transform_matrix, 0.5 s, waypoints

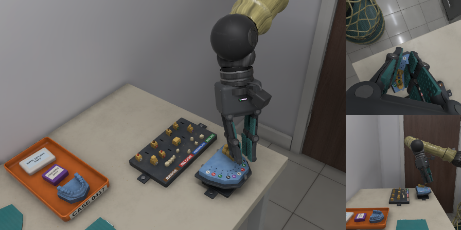R 591 -165 110, -8 36 -93, 97 23 0, 15. Base. Camera 687 355 635, 6 -77 -63, -100 -3 -6
matrix: -0.216 0.973 -0.081 0.591 0.903 0.231 0.362 -0.165 0.371 0.005 -0.929 0.110; gripper: 0.015
base: 0.000 0.000 0.000

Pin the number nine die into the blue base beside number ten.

matrix: -0.218 0.972 -0.089 0.590 0.902 0.236 0.363 -0.165 0.374 -0.001 -0.928 0.098; gripper: 0.010
